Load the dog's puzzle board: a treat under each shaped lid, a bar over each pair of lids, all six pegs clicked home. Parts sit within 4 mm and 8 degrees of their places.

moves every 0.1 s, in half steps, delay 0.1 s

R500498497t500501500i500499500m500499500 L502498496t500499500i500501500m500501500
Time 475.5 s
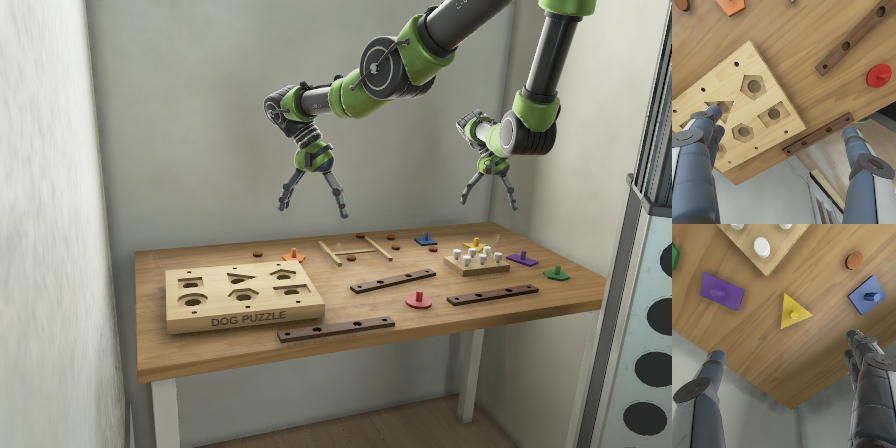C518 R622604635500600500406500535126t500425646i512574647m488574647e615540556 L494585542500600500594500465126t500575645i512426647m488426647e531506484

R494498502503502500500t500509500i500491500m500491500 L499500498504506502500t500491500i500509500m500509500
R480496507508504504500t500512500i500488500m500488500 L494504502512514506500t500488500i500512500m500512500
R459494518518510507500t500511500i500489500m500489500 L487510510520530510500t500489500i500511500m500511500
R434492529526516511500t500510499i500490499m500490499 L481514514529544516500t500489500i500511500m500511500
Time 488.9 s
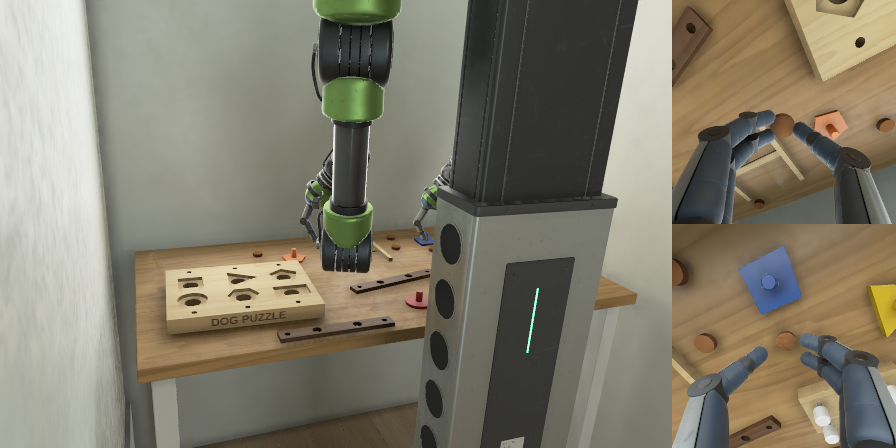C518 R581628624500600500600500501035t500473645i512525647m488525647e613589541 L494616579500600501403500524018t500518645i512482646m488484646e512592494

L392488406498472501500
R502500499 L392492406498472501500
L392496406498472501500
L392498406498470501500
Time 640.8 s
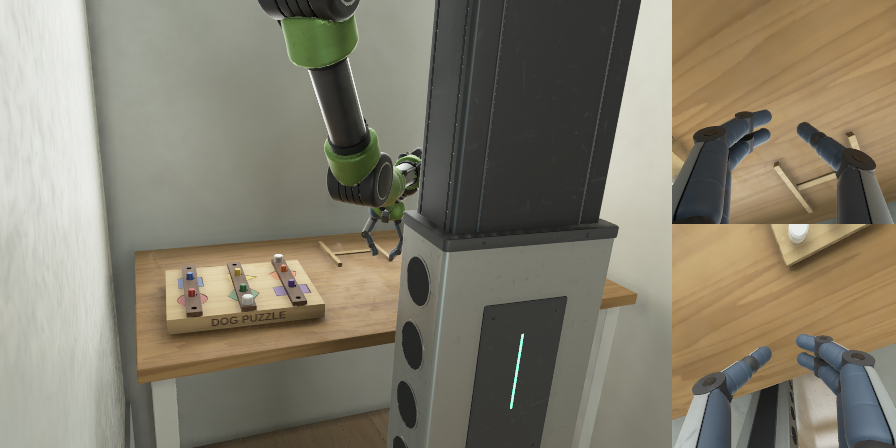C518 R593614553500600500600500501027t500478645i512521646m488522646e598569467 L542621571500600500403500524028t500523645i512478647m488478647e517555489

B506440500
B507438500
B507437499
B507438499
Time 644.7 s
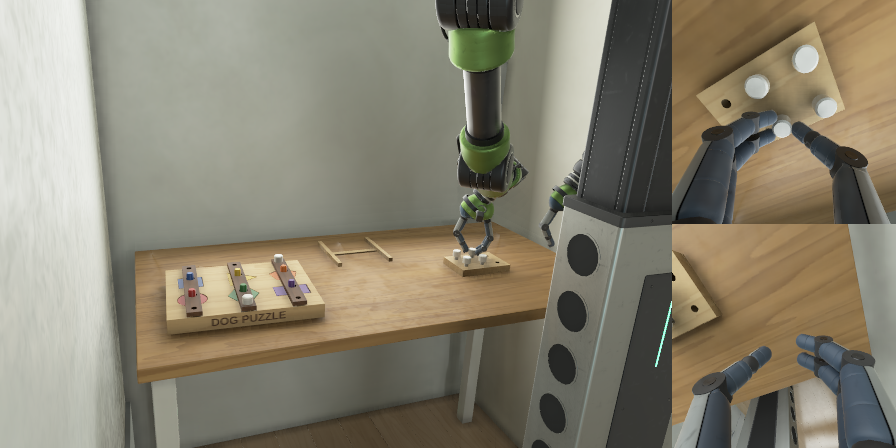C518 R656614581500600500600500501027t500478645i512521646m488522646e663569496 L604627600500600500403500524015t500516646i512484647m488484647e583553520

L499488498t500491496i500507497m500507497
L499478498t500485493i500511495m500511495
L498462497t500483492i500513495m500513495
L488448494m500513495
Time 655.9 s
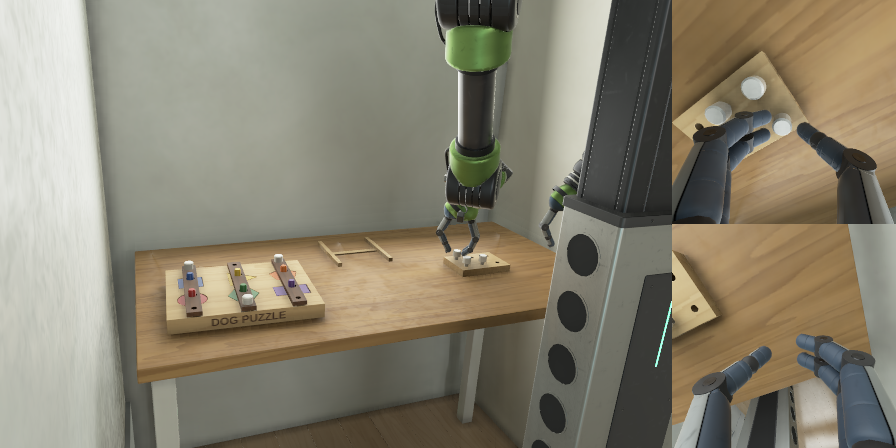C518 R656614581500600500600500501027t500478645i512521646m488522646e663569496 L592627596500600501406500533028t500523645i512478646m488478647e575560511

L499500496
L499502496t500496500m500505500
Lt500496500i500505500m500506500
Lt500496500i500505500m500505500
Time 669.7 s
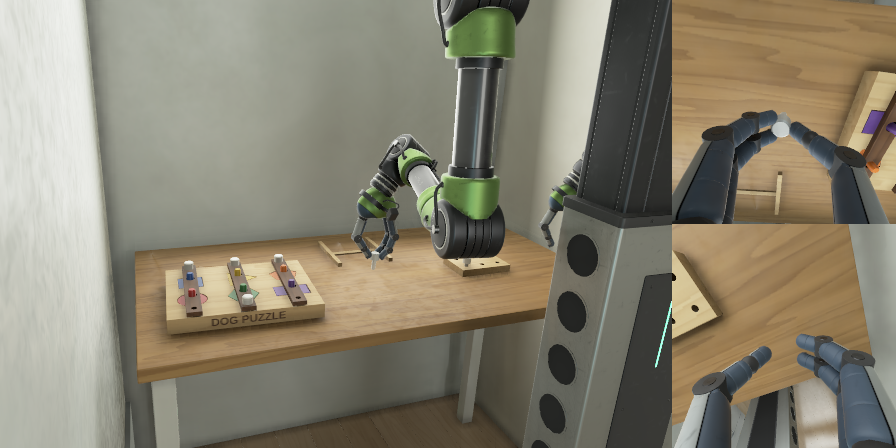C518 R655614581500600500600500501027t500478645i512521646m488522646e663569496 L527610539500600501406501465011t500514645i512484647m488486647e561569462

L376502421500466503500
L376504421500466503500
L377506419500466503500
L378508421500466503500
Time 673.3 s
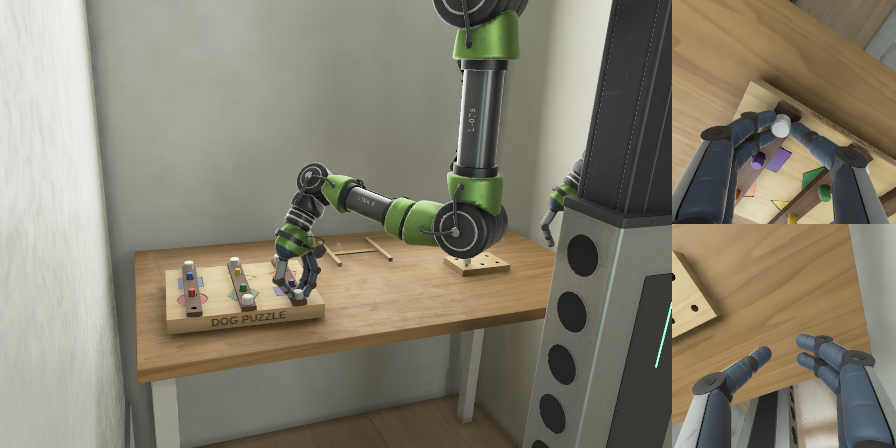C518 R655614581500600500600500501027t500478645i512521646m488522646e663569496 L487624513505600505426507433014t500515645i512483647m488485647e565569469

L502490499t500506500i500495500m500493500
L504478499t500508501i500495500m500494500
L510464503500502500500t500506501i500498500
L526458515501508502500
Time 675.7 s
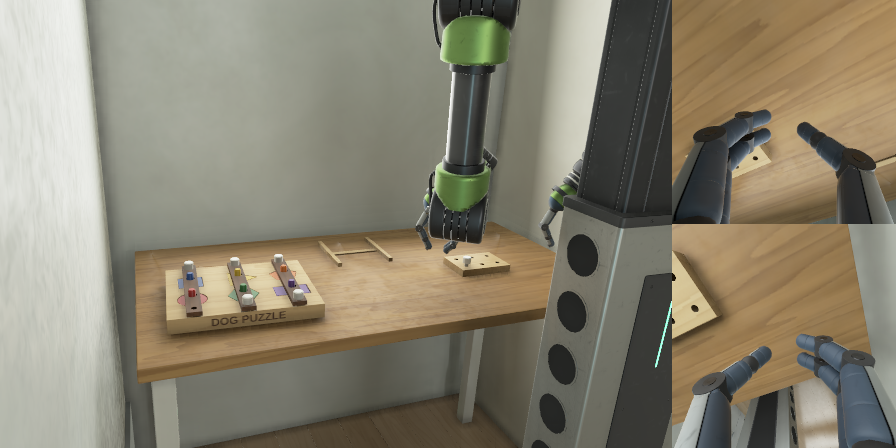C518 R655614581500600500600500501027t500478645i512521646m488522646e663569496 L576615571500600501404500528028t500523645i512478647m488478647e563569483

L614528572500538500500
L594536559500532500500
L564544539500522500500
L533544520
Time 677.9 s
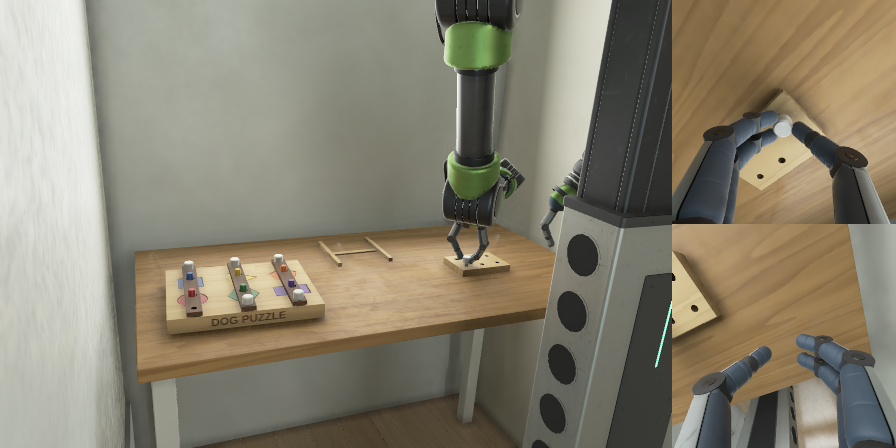C518 R656614581500600500600500501027t500478645i512521646m488522646e663569496 L596627584500600500413500549013t500516645i512485647m488486647e572565499

L494458495t500483493i500514495
L472448483500496500500t500484493
L443444468500494500500
L414450452500490500500
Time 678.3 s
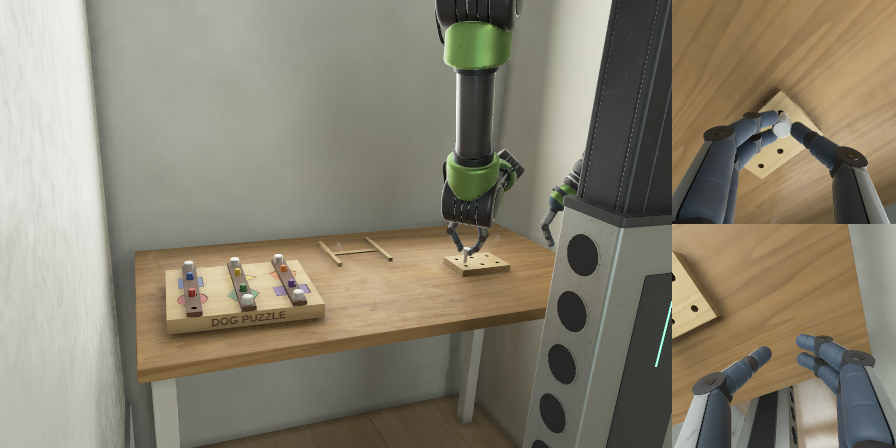C518 R656614581500600500600500501027t500478645i512521646m488522646e663569496 L594620583500600501413500548011t500515645i512486647m488486647e572565498

L393458440500488500500
L382468433500486500500
L378476431500484500500
L378482431498484501500
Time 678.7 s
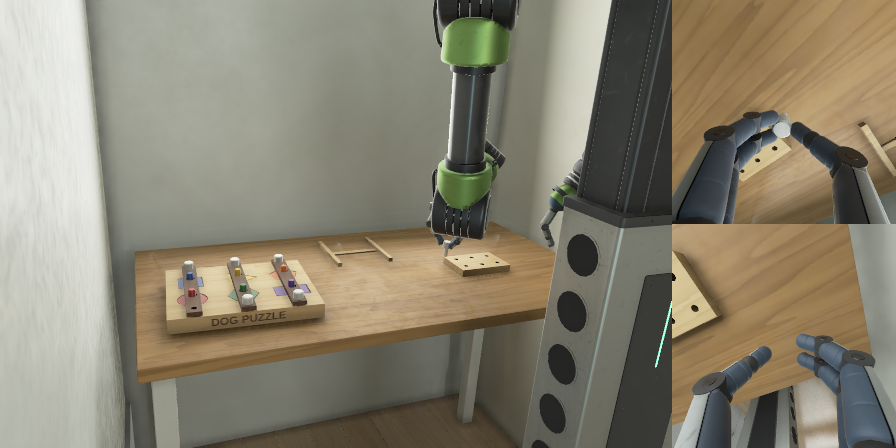C518 R655614581500600500600500501027t500478645i512521646m488522646e663569496 L577614574501600501409500543011t500515645i512486647m488487647e565568487

L377484429498484501500
L376486431500486503500
L376488431501486502500
L376490431501486502500
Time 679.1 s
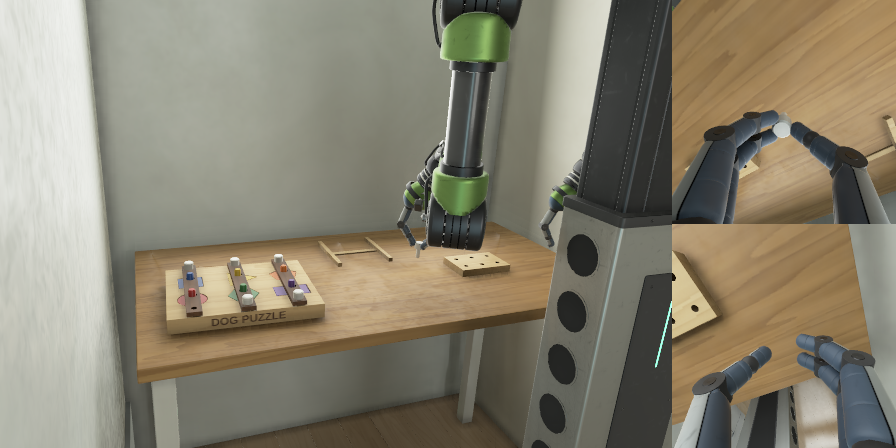C518 R655614581500600500600500501027t500478645i512521646m488522646e663569496 L555611562501600501406500534011t500515645i512486647m488487647e559569472

L377492429501484502500
L378494431500484503500
L378494431500484503500
L377494432498486501500
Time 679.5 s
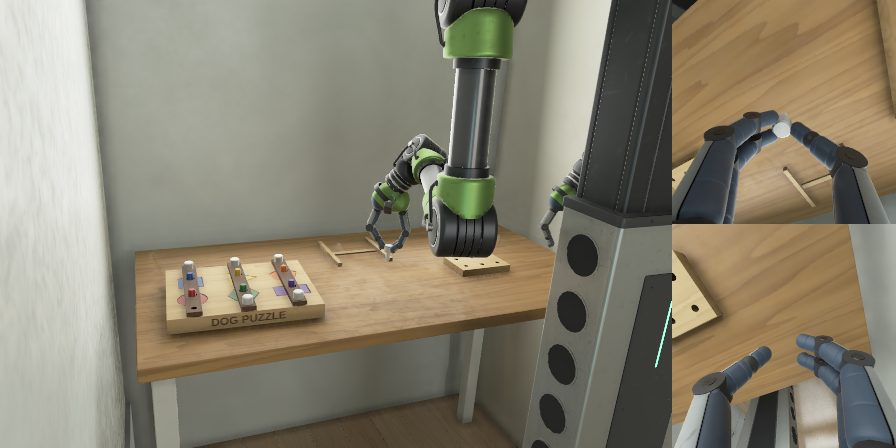C518 R655614581500600500600500501027t500478645i512521646m488522646e663569496 L537610553501600501404500526011t500515645i512486647m488486647e560569463

L376496431498486501500
L376496431500484503500
L376498431500484503500
L376498431500484503500
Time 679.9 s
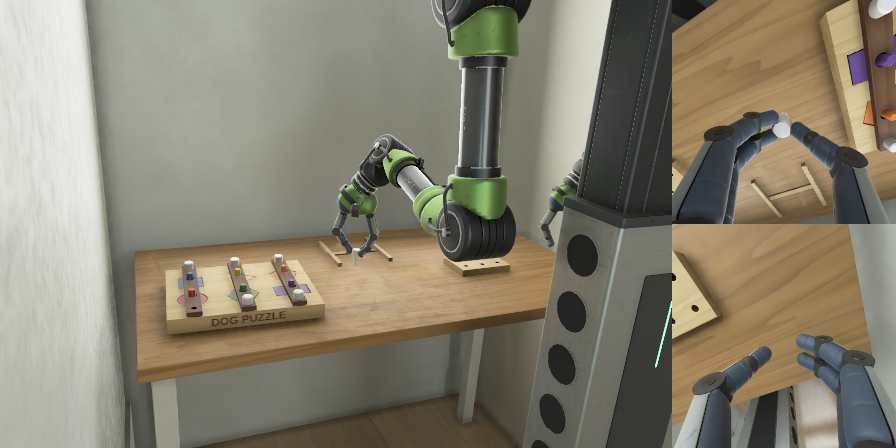C518 R655614581500600500600500501027t500478645i512521646m488522646e663569496 L517609542501600500402501518011t500515644i512486647m488486647e564568459

L376498431500486503500
L376498431500486503500
L376498431500486503500
L376500431500484503500
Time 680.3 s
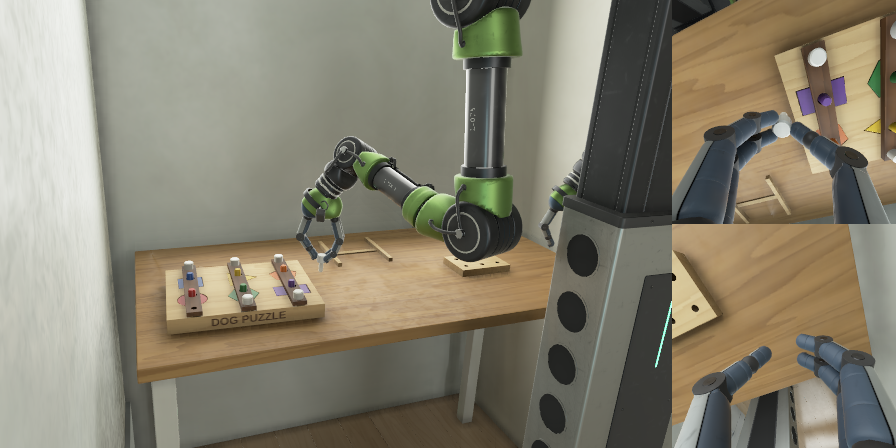C518 R655614581500600500600500501027t500478645i512521646m488522646e663569496 L497609531501600500400501510011t500515644i512486647m488487647e568568462

L374500432500484503500
L374500432500484503500
L374502432500486503500
L374502432500486500500
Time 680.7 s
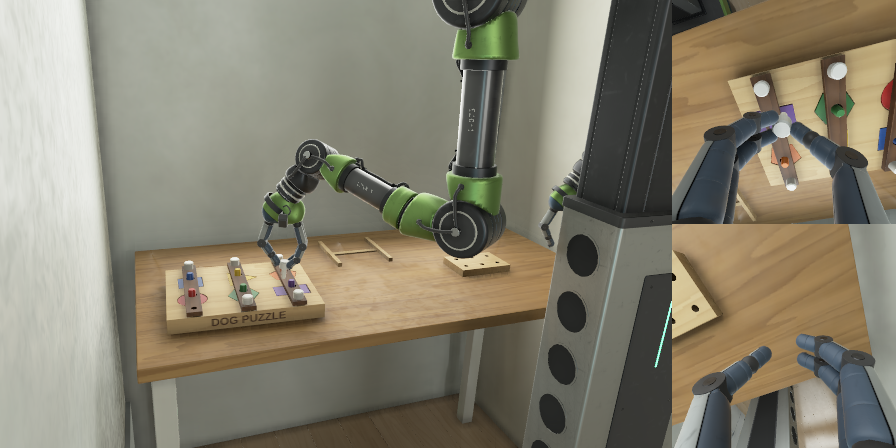C518 R655614581500600500600500501027t500478645i512521646m488522646e663569496 L477609520500600501400500501011t500515644i512486647m488487647e564569469

L376502431500484500500
L376502431498484501500
L376506431500484503500
L380508433500486503500
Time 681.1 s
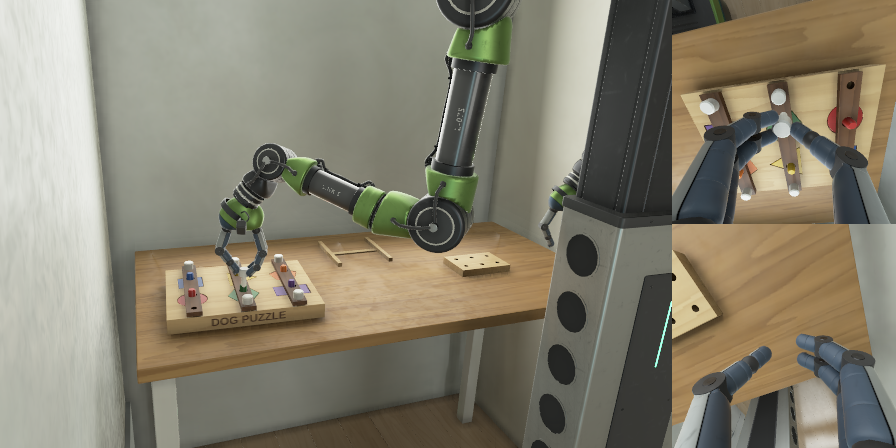C518 R655614581500600500600500501027t500478645i512522646m488522646e663569496 L456610509501600501400501493011t500515644i512486647m488487647e553569476

L386510435500486503500
L409514448
L434516462498492501500
L463518478
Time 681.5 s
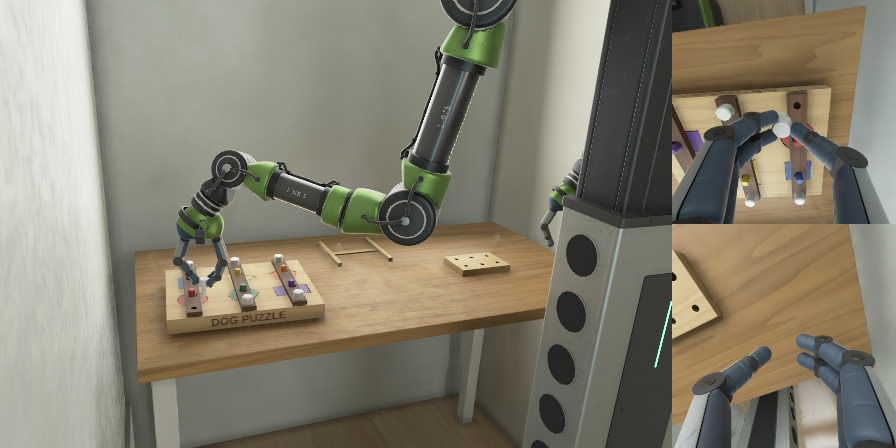C518 R655614581500600500600500501027t500478645i512521646m488522646e663569496 L439612499500600501401500486011t500515644i512486647m488487647e540567479

L483516488
L495512496
L502510499
L502504499501500502500
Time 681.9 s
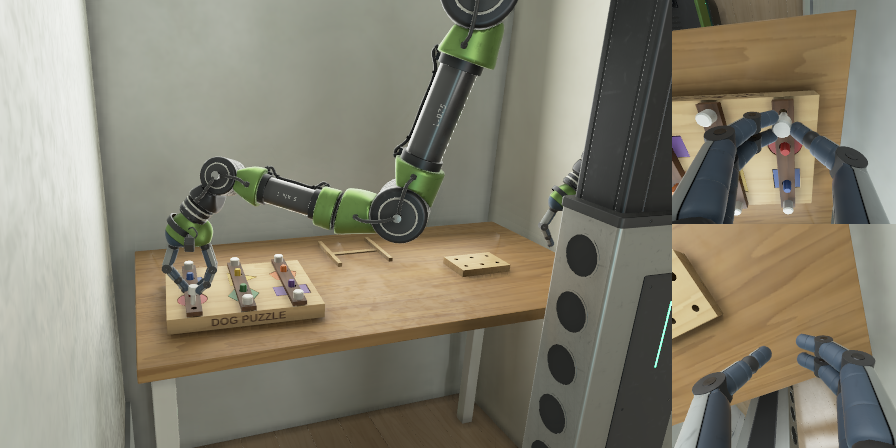C518 R655614581500600500600500501027t500478645i512521646m488522646e663569496 L435615497500600500401500484011t500515644i512486647m488486647e536566479

hold
hold
hold
L502500499500500497500
L500502500501500494500
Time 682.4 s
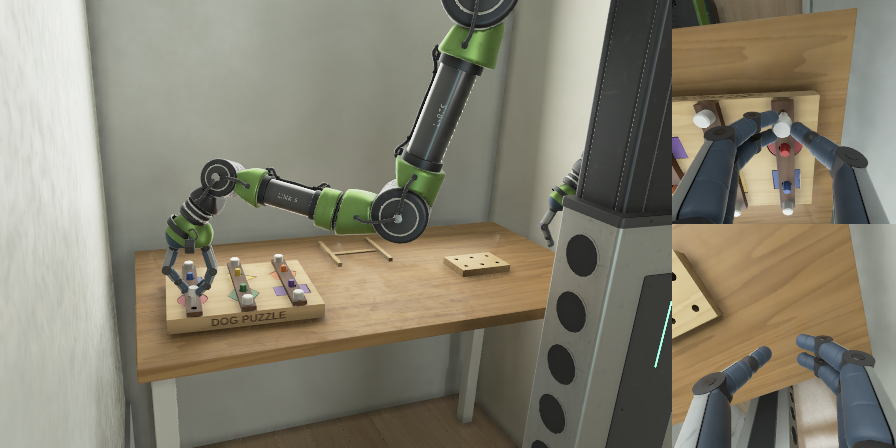C518 R655614581500600500600500501027t500478645i512521646m488522646e663569496 L435616497500600501401500484011t500515644i512486647m488486647e536566479

L498508501501500492500
L500516500501500492500
L500524500
L502528499
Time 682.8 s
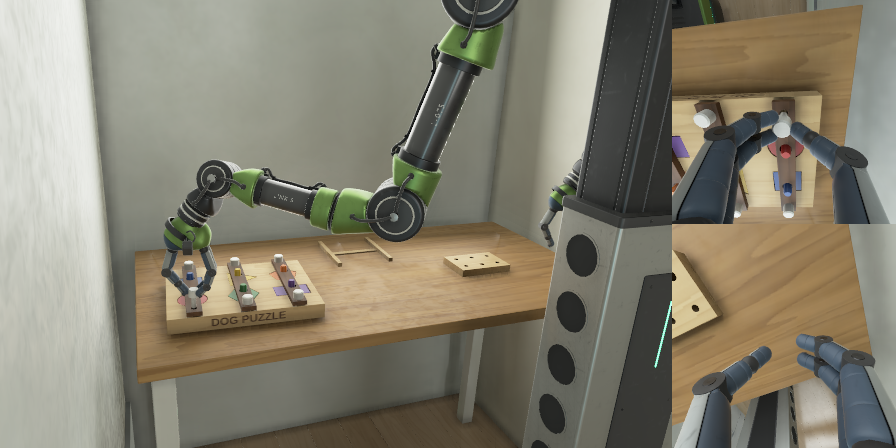C518 R655614581500600500600500501027t500478645i512521646m488522646e663569496 L435617498504600501401504484011t500515644i512486647m488486647e534566479

L502530499
L503530498
L503532498
L502530499
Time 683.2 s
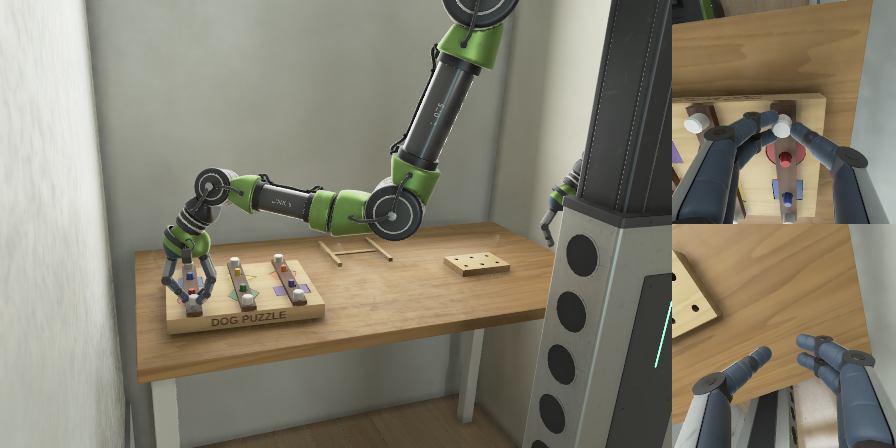C518 R655614581500600500600500501027t500478645i512521646m488522646e663569496 L435621498504600501401505484011t500514644i512486647m488486647e533565480

L503528498
hold
hold
L504512499
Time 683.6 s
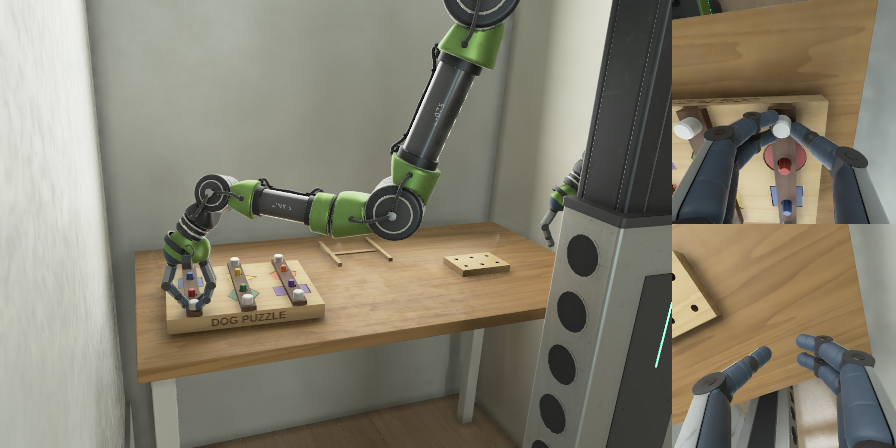C518 R655614581500600500600500501027t500478645i512521646m488522646e663569496 L435624498504600501401504484011t500514644i512485647m488486647e533565480

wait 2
L503510500t500492497i500508497m500508497
L503506500t500499500i500501500m500501500
L503502500t500501500i500499500m500499500
Lt500502500i500498500m500497500
L503498498t500503500i500497500m500496500
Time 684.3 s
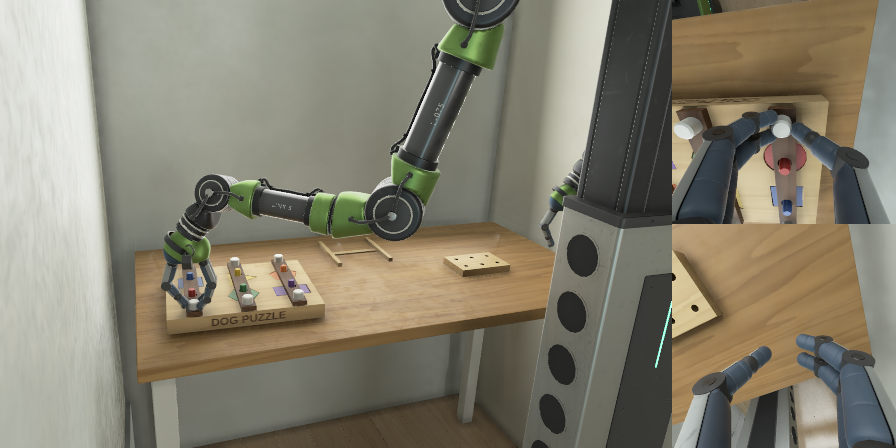C518 R655614581500600500600500501027t500478645i512521646m488522646e663569496 L435624498504600501401505484014t500516644i512484647m488485647e533566480

L503490498t500505500i500494500m500493500
L503480498t500507501i500494500
L502466499t500505501m500496500
L504448499t500502501i500499500m500499500
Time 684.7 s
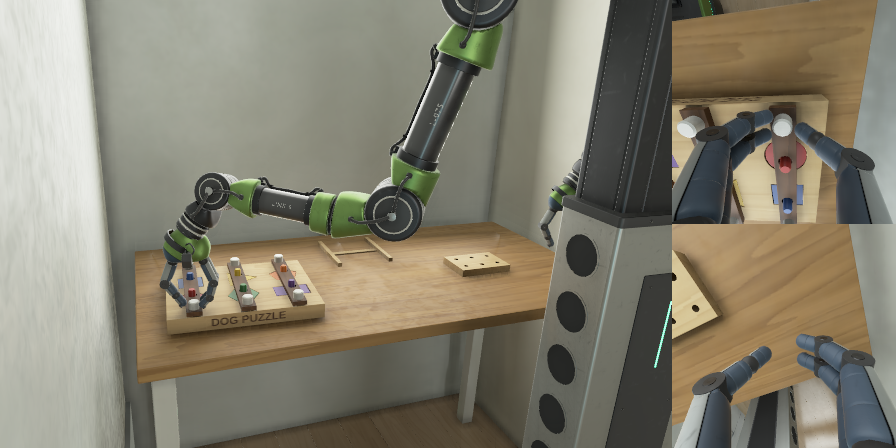C518 R655614581500600500600500501027t500478645i512521646m488522646e663569496 L435623498505600501401505484026t500522645i512479647m488479647e534566479

L510424497
L522412493
L540412490
L556430488
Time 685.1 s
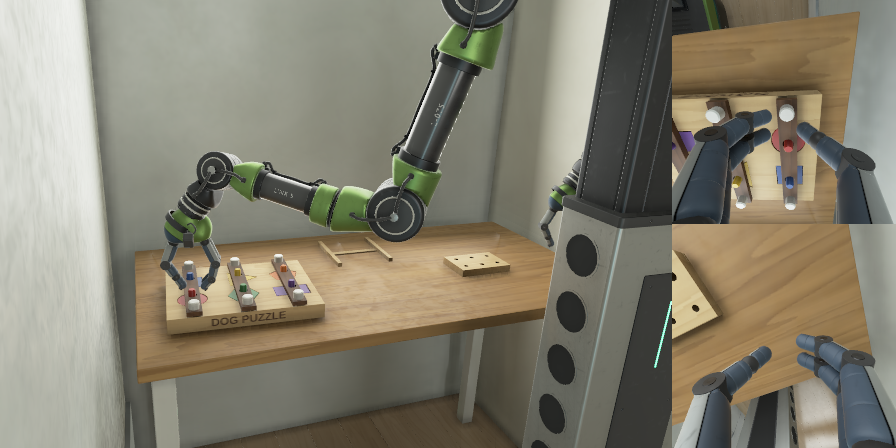C518 R655614581500600500600500501027t500478645i512521646m488522646e663569496 L437611497504600501401504484027t500523646i512478647m488478647e534566479

L560456487
L552482489
L537500492
L521506494
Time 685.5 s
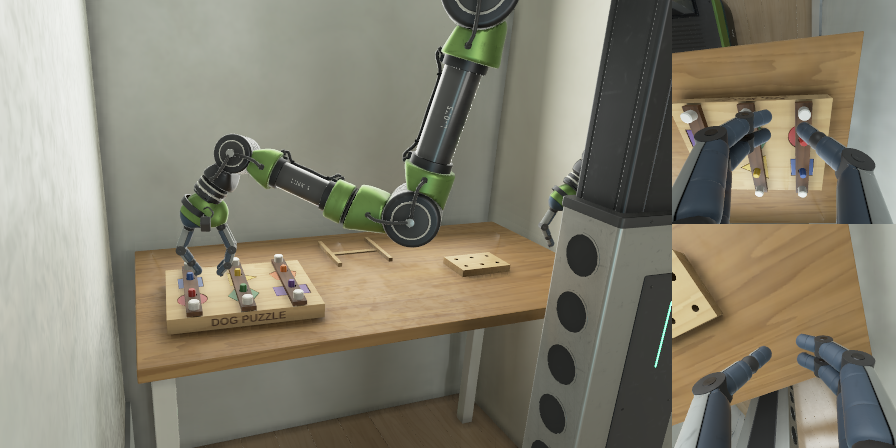C518 R655614581500600500600500501027t500478645i512521646m488522646e663569496 L445604495504600501401504484027t500523646i512478647m488478647e541567478

L510506497
hold
hold
hold
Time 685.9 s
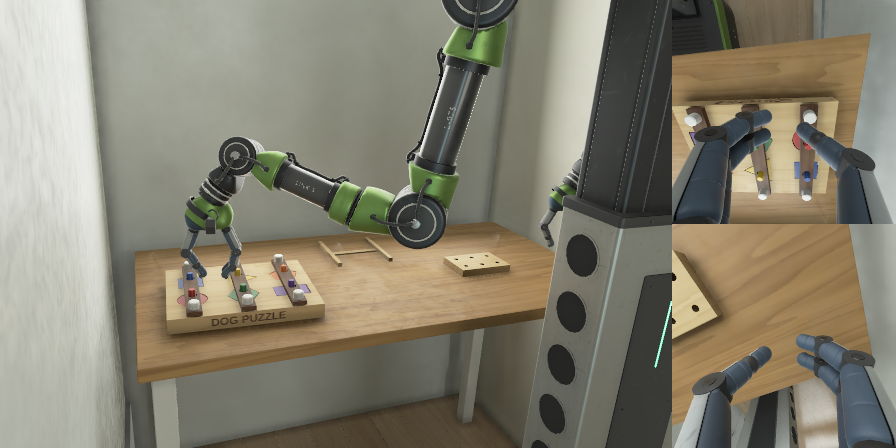C518 R655614581500600500600500501027t500478645i512521646m488522646e663569496 L447605495505600501401505484027t500523646i512478647m488478647e544568477

hold
hold
hold
hold
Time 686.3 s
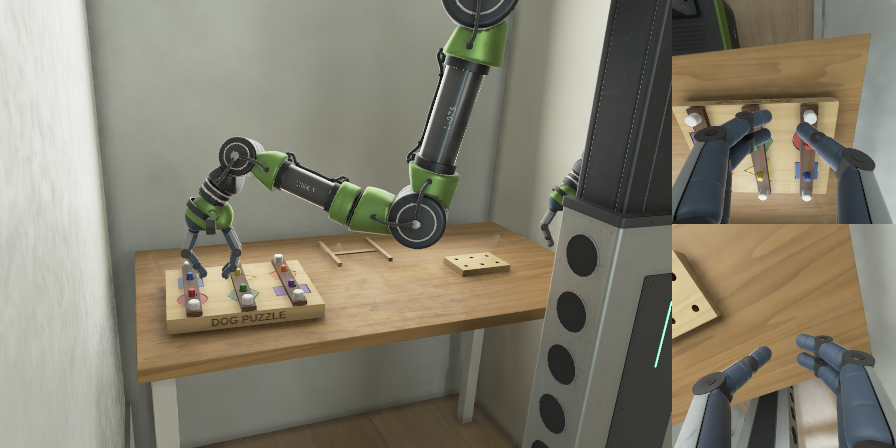C518 R655614581500600500600500501027t500478645i512521646m488522646e663569496 L447605495505600501401505484027t500523646i512478647m488478647e544568477

hold
hold
hold
hold
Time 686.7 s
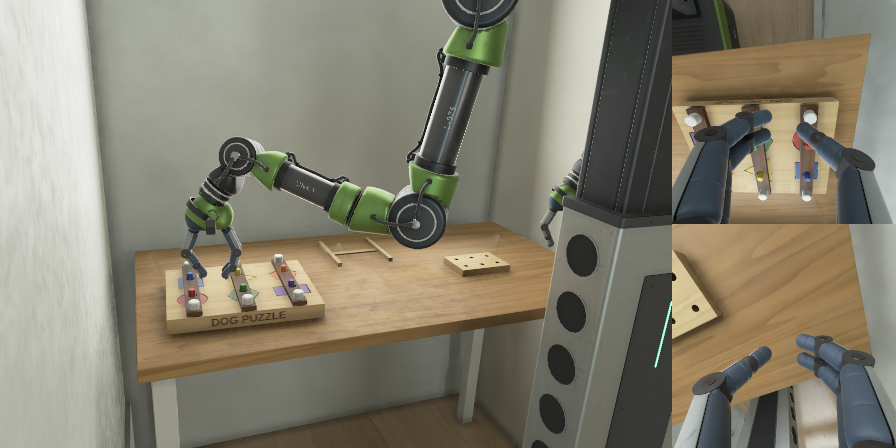C518 R655614581500600500600500501027t500478645i512521646m488522646e663569496 L447605495505600501401505484027t500523646i512478647m488478647e544568477

done
